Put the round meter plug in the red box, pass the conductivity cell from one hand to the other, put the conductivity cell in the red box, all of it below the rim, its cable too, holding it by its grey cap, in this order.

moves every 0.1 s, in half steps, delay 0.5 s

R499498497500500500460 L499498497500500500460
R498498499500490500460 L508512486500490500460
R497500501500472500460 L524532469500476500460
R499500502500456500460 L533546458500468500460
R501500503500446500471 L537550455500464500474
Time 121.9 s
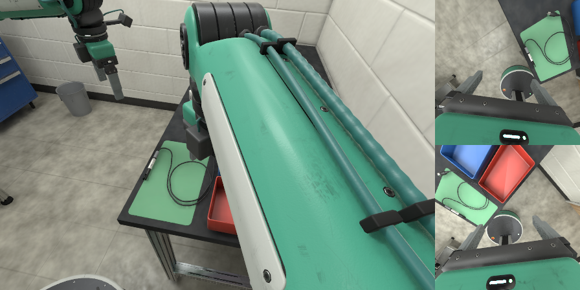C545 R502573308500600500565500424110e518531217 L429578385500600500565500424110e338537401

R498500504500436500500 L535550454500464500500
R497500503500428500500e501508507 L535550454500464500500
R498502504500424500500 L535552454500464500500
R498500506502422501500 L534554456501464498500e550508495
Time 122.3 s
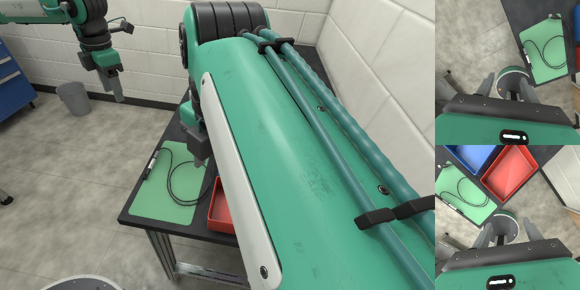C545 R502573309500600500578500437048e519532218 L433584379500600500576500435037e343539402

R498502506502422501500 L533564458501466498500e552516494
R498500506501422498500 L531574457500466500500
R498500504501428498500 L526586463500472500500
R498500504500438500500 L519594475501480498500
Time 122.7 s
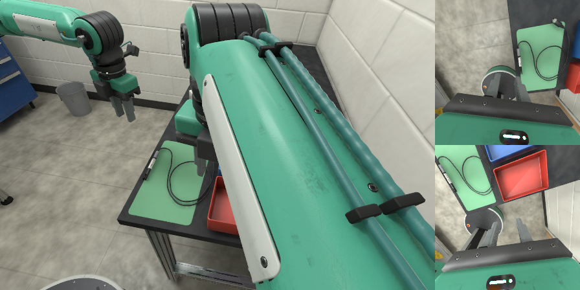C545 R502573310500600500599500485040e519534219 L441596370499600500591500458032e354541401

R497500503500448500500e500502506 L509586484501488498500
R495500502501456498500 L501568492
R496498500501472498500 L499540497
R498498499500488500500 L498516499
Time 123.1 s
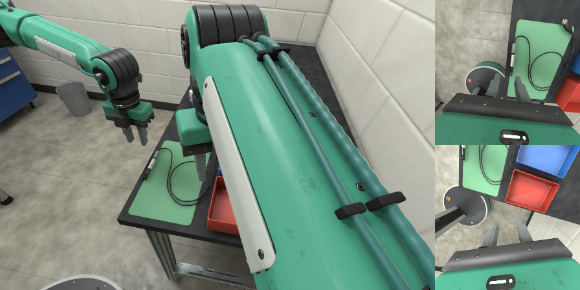C545 R502574311500600501591499542040e520537221 L448612361499600500598501482032e365547400

hold
hold
hold
hold
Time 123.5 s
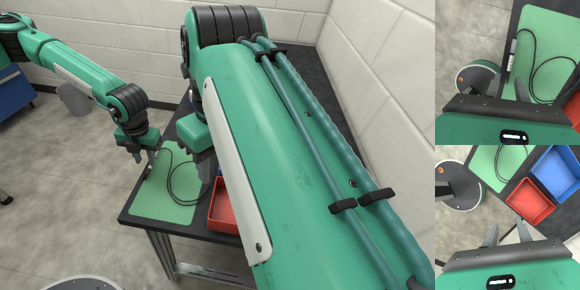C545 R501574312500600501573499568040e520538222 L450628359500600500599500487032e369554400

hold
R496498498 L496496498
hold
L498496499
hold
R499498497
L499504497
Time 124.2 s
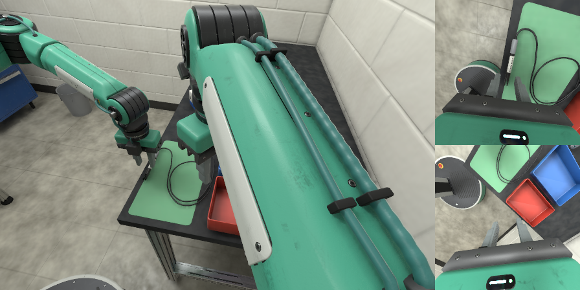C545 R501574312500600501572499569040e520538222 L450628359500600500599500487032e368554400

L499524497
L501542498e509520499
L501540498498500499500e510518498
L500528500
L498514499
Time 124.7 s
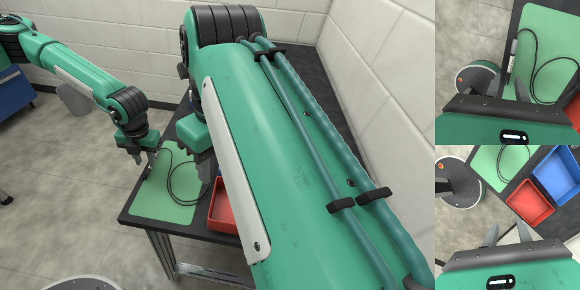C545 R501574312500600501572499569040e520538222 L450628359500600500599500487032e368554400

hold
hold
L499498497500500500468
hold
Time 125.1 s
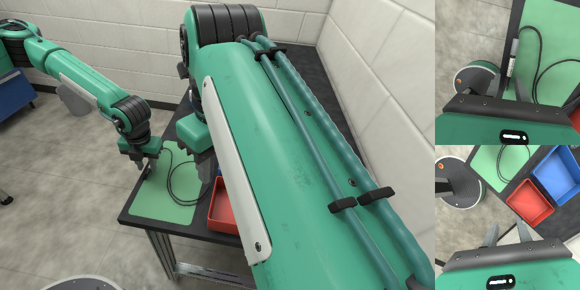C545 R501574312500600501572499569040e520538222 L450636359500600500599500487032e369558400

hold
hold
hold
hold
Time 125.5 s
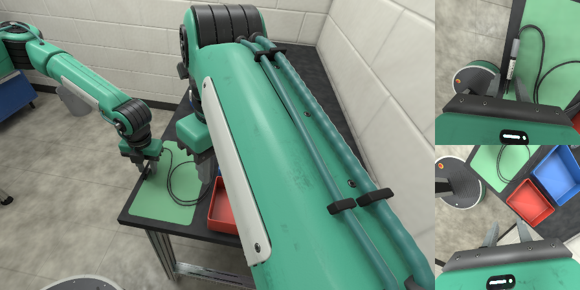C545 R501574312500600501572499569040e520538222 L450637359500600500599500487031e369558400

L498466499
R496500505 L497434501
R492516540 L485412505
R487536577503500499500 L468408508
R485544596 L447416519
R485544598503500497500 L429428524e424464509
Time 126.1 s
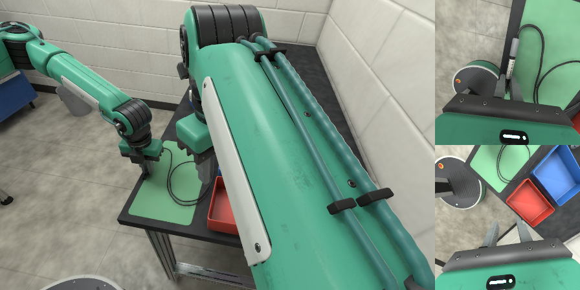C545 R501574312500600501572499569040e520538222 L450636359500600499599500487011e369557400

R485544598 L419436527502498501500
R485542596505500498500e466518590 L420442525
R485544596e462518586 L451464514
R487544597505500498500e455524590 L483488504
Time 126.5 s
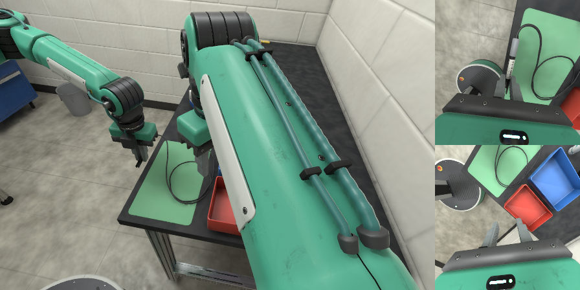C545 R500578321500600501572499569040e518540230 L447620360500600500599500487011e364551401

R489546597e449526585
R490544596505500498500e443522584
R486542594
R484542593505502498500 L498496495
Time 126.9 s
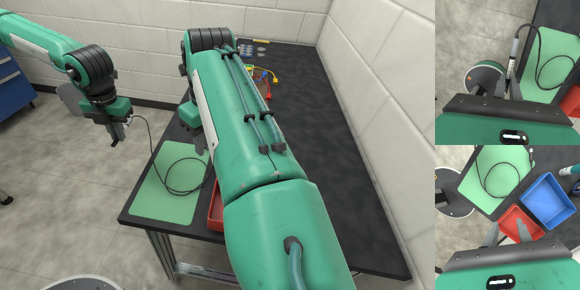C545 R497589345501600503572497569040e510545254 L429605366501600500599499488011e343544402

R488550590
R490560585503500497500
R492576566
R492586544503500497500
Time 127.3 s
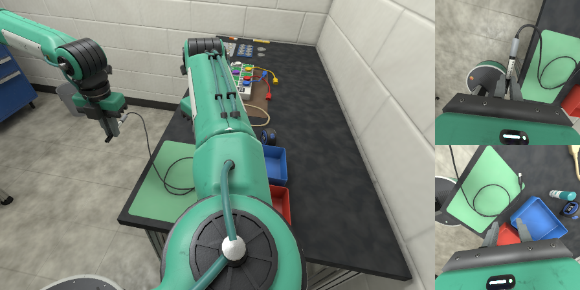C545 R495599366502600505572495569040e498550273 L429605367500600500599500488011e343544402

R498578521
R500560504
R502532496
hold
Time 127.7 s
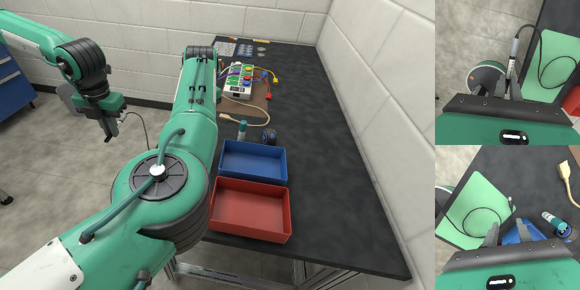C545 R492611386502600506572494569040e478558291 L428605367500600500599500488011e343544402

R498498495
R498498495502500501500
hold
hold
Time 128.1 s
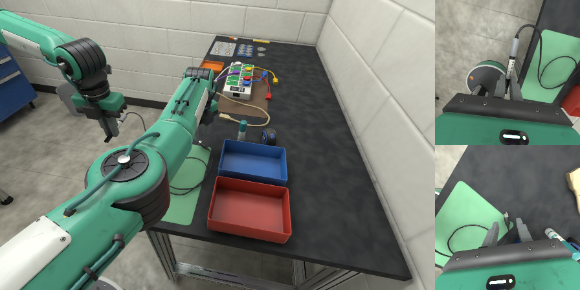C545 R492627391503600507572493569040e471566295 L428605366500600500599500488011e343544402

hold
hold
R499496493
R500496489 L502498496
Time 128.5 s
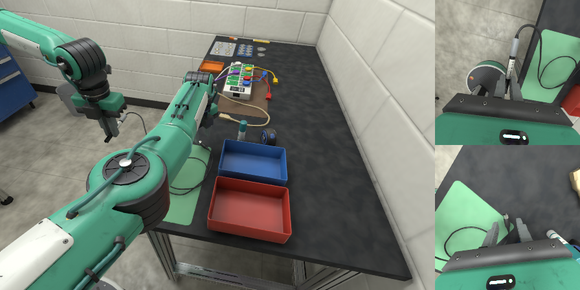C545 R492628391503600508572492569040e471566295 L428605366500600500599500488011e343544402

hold
hold
hold
R498518495500502500496
R500538494
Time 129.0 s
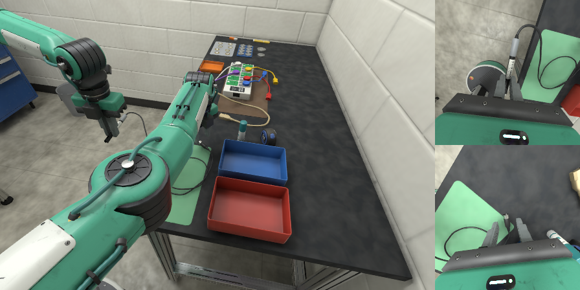C545 R492627390503600508572492569040e473566294 L428605366500600500599500488011e343544402

R503540493500502500500
R503526493
R500514494
hold
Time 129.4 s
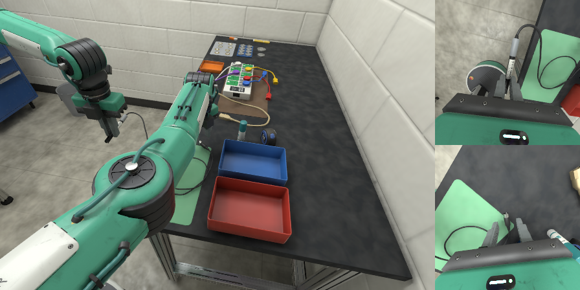C545 R492629390503600508573492568036e473567294 L429605366500600500599500488011e344544402

hold
R498500495500500500464
hold
hold
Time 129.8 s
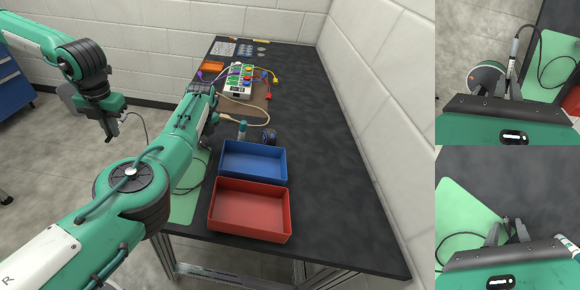C545 R493636390503600508573493568036e471571295 L429605366500600500599500488011e344544402

R500498496503500499500
hold
hold
hold
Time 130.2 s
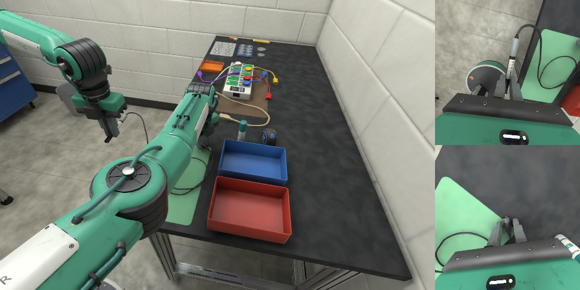C545 R492636390503600507573493567014e470571295 L429605366500600500599500488011e344544402

R500466496e500478504
R502430494500502500500e509458499
R509404484500506500500e529446488
R515400469499512502500e545450471
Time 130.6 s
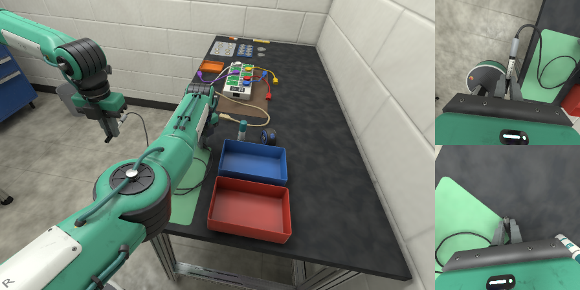C545 R492636390503600508573492567013e471571294 L429605366500600500599500488011e344544402

R535420443498522504500e570462452
R552448422498534504500e583474433 L504496495498502499500
R562478409498542506500e584490425 L519492486493508495500
R564490405498544506500e577498420 L538482477488516488500
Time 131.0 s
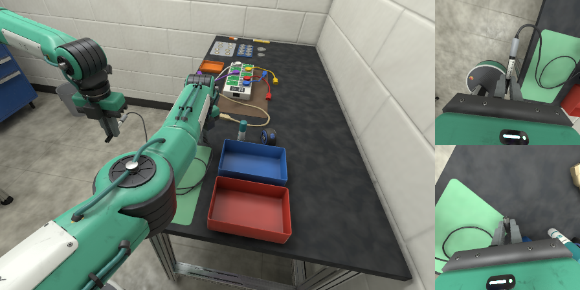C545 R493624389504600508575492566013e476563292 L429605366500600500599500488011e344544402

R565498404498544506500e568502420 L553478468480524481500
R565498404497544503500e560502421 L564472462476528475500
R565498404497544503500e552502422 L570470458476530470500
R565498404497544503500e546498422 L573466455477530466500
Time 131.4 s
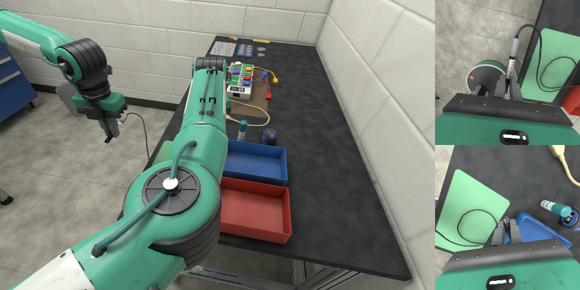C545 R503612375503600507588494547013e494556277 L430604365502600498599498485011e344544402

R565500404497544503500e540498426 L576466454478530465500
R564500405497544503500 L576464454478530465500
R566500406497544503500 L573464455481528464500
R563504407497548503500 L573464457482526460500
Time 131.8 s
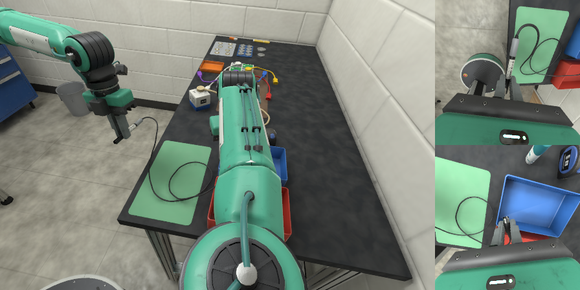C545 R515611357503600505598496520013e506556263 L442599359514597482593481470011e347546403

R557526416497560503500e518512436 L570466458484524461500
R548552427497574501500 L564468462485522463500
R531574452498578499500 L554472469488518467500
R514584478500576500500 L542478477489512474500e526524494
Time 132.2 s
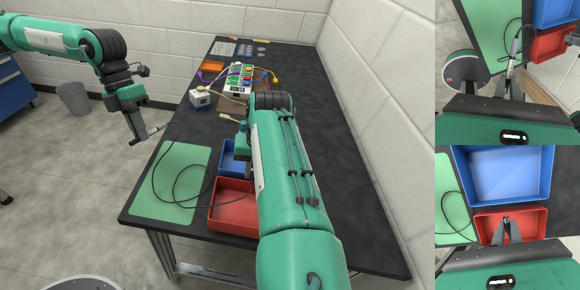C545 R531612334501600502598499482013e517556240 L460591348533585460573449454011e355552402

R501576492500564500500 L523486486495506485500e517510496
R499558497500548500500
R498530499501526498500
R496508498
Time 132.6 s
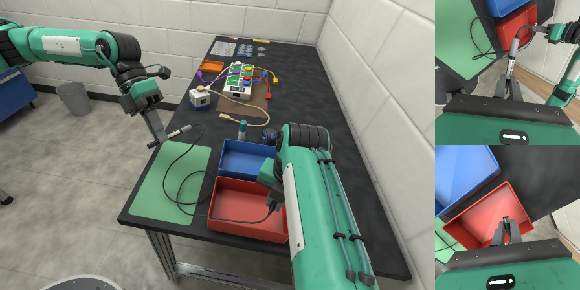C545 R541620319500600500581500441013e520558229 L473585341545571446551429451011e361559402

hold
hold
hold
hold
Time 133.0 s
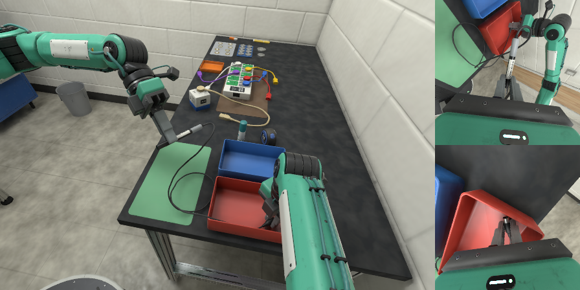C545 R542635318500600500548500412013e520567228 L478583339549565442542424451011e364561401

R499498502
R498498504e497494512 L496500498
L496500500
R497498501
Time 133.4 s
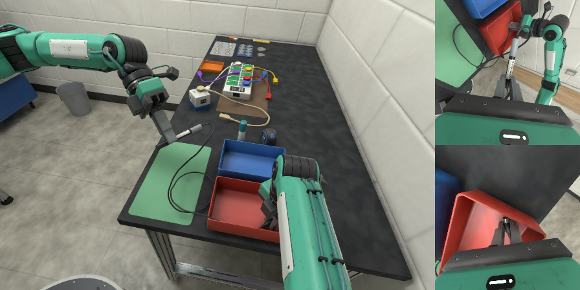C545 R542635318500600500548500412013e520567228 L478583339549565442542424451011e364561401

L498498499498502499500
hold
hold
R498498499
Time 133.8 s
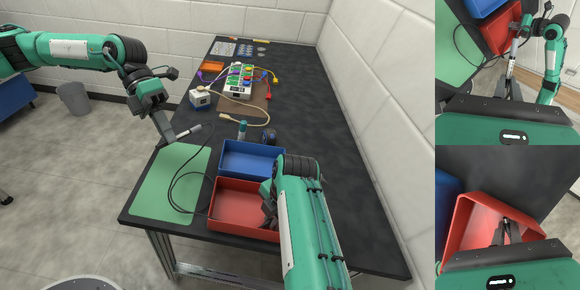C545 R542635319501600500548500412013e520566228 L477583339549565442542424451011e364561401

R498498499500500500511
hold
hold
hold
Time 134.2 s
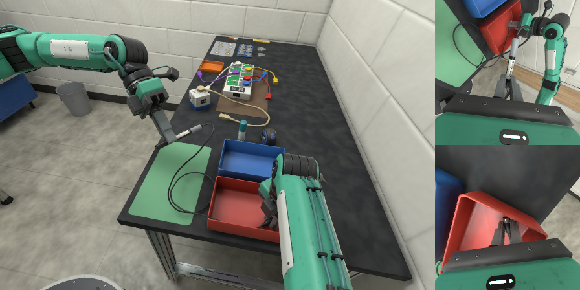C545 R542635319501600500548500412013e520566229 L477583339549564441542423451011e363562401

R498486499
R498458499
R498428499
R498406499
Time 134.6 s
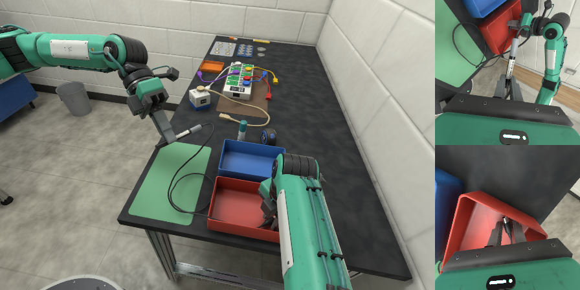C545 R542635319500600500548500412024e520566229 L477583339549564441542423451011e363562401

R493398501503500503500
R479398508509498508500e500458496
R463404517514496513500
R444408524523492518500
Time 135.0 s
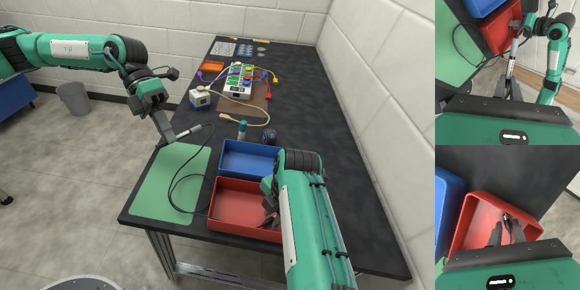C545 R542630319500600500548500412024e520564229 L477583339549564441542423451011e363562401

R430418531527490522516
R425422533531490524500
R422422534533490525500
R422422534535490526500e502508490
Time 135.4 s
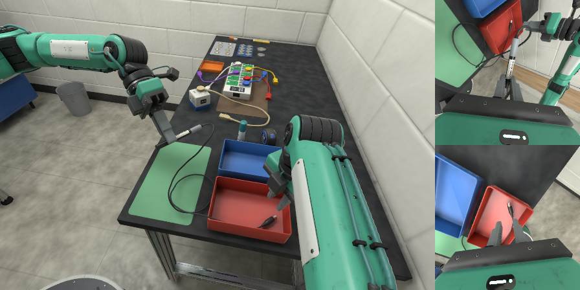C545 R538606321495600507549508413024e521554226 L477583339549564441542423451011e363562401

R422422534535490526500e501506492
R422424536536492524500
R420438540534492523500
R420468551529494519500
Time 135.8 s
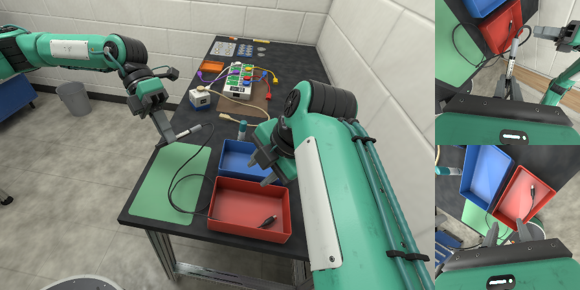C545 R522588328477593528552535422040e521554222 L477583339549564441542423451011e363562401

R427498554521496513500
R447522543510498507500
R469526528e495516522
R486516512e498502510
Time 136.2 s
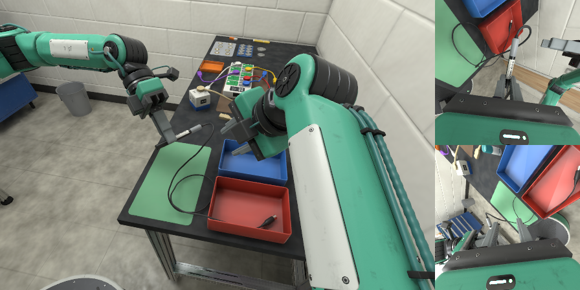C545 R505573337460578548548563439040e522556221 L477583339549564441542423451011e363561401

Re499502508
R499498497
hold
hold
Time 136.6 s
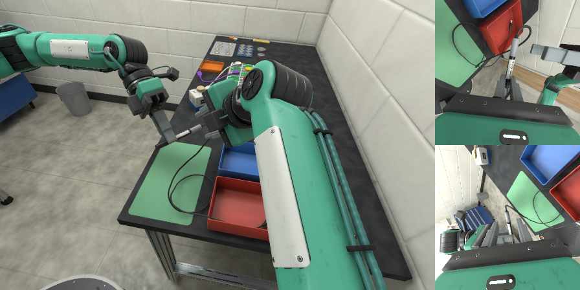C545 R494576346454571554545571446040e521562226 L477583339549564441542423451011e363562401

hold
R499500497
hold
hold
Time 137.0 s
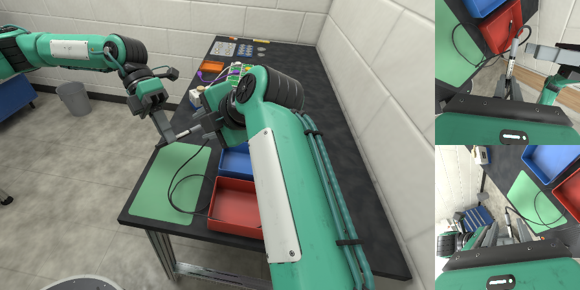C545 R493576347454571554545571446040e521562227 L477583339549564441542423451011e363562401

R497498497
hold
hold
hold
R487518514500500500496
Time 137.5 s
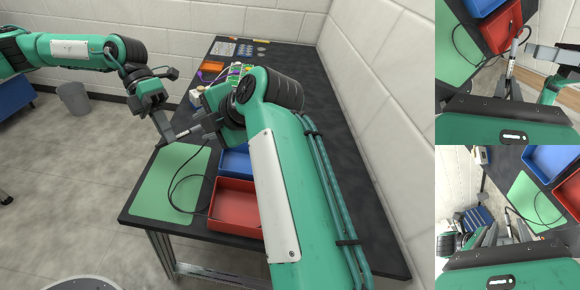C545 R494577347454571554545571446040e521562227 L477583339549564441542423451011e363562401

R476534527
R476534527
R481524518
R491512507
hold
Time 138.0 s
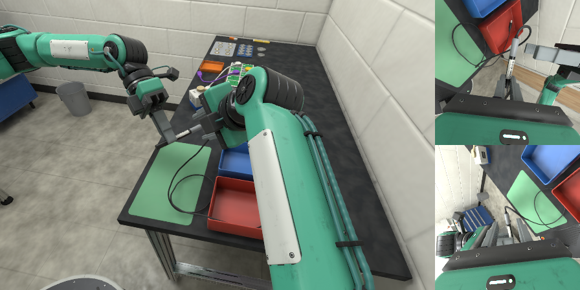C545 R493577347454571554545571446039e520563228 L477583339549564441542423451011e363562401

hold
R499498497500500500464
hold
hold
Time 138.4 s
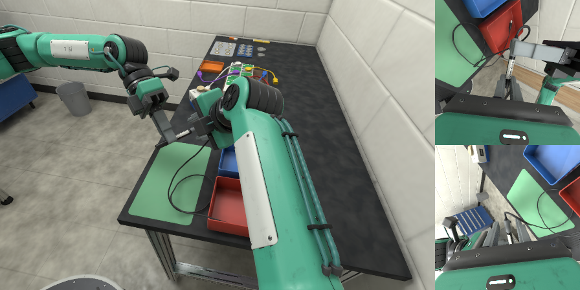C545 R489584352454571554545571445036e519565231 L477583339549564441542423451011e363562401

hold
hold
hold
hold
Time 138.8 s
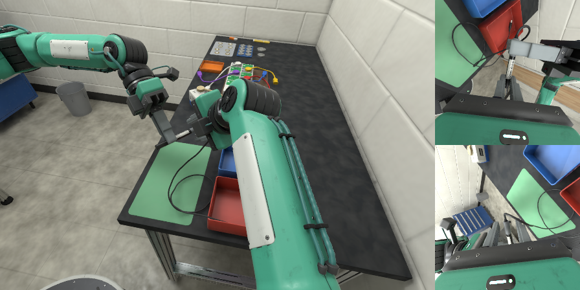C545 R489584352454571554545571445035e519565231 L477583339549564441542423451011e363562401

hold
hold
hold
hold
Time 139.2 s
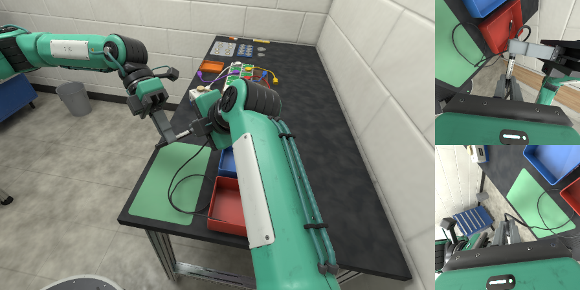C545 R489584352454571554545571445010e519565232 L477583339549564441542423451011e363562401

hold
hold
hold
hold
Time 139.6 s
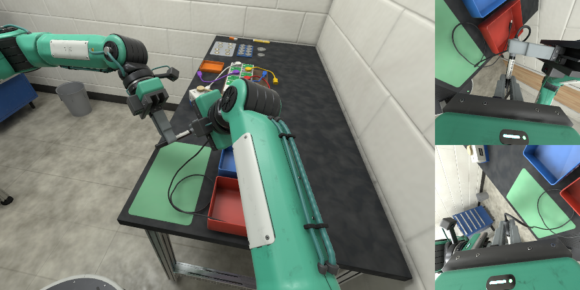C545 R489584352454571554545571445010e519565231 L477583339549564441542423451011e363562401

hold
hold
hold
hold
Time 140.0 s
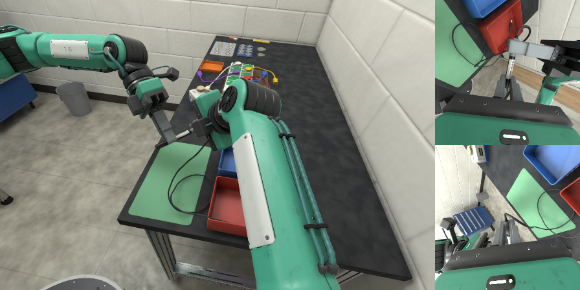C545 R489584352454571554545571445010e519565231 L477583339549564441542423451011e363562401

hold
hold
hold
hold
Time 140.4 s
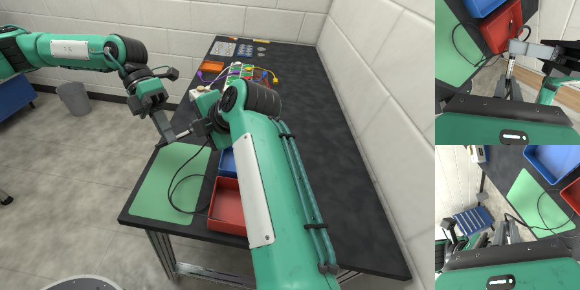C545 R489584352454571554545571445010e519565231 L477583339549564441542423451011e363562401

hold
hold
hold
hold
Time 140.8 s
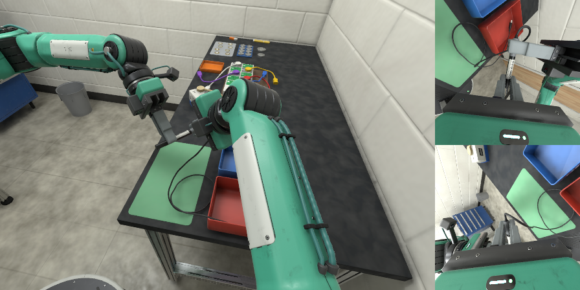C545 R489584352454571554545571445010e519565231 L477583339549564441542423451011e363562401

hold
hold
hold
hold
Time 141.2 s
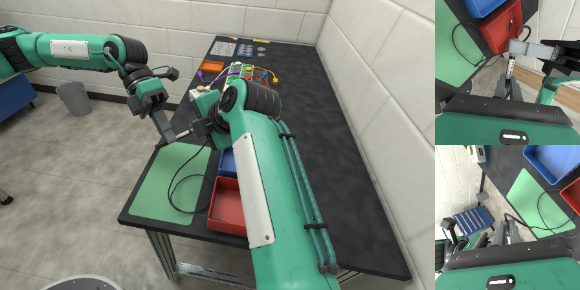C545 R489584352454571554545571445010e519565231 L477583339549564441542423451011e363562401

hold
hold
hold
hold
